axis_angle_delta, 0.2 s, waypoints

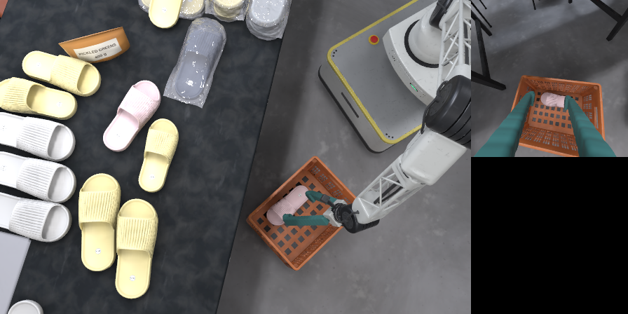R 804 274 355, 19 -27 -94, -97 -23 -13, 109. Camera 1101 251 2092, -10 -16 -98, -86 52 0

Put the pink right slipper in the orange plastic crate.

position: 0.0 0.0 -0.1; rotation: -0.69 0.72 0.04 0.5
